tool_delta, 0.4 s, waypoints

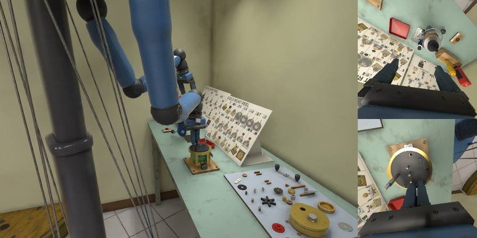R 67 417 961, 0 100 0, -96 0 -27, 8. L 52 224 1235, 23 96 18, -62 0 79, 94. Base. Camera 527, -1 30 96, 100 3 0

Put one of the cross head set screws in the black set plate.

R500500500500500499506 L500500500 B500500500
